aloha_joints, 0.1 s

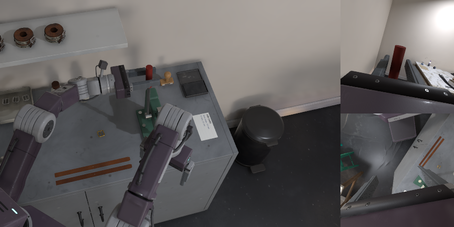R joints -4 13 52 0 115 4, 372 -164 485, 0 0 -100, 0 100 0, 110. L joints 7 52 73 114 61 54, 709 52 368, 69 -72 0, -72 -69 11, 45. Torso joints 692. Camera -37 -303 1484, 49 18 -85, 48 -87 9
[0.115, 0.913, 1.280, 1.988, 1.061, 0.950, 0.41, -0.076, 0.231, 0.899, 0.000, 2.010, 0.075, 1.00, 0.692]

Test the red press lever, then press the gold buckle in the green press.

[0.114, 0.915, 1.277, 1.988, 1.061, 0.950, 0.41, -0.085, 0.250, 0.913, -0.014, 1.965, 0.079, 1.00, 0.692]
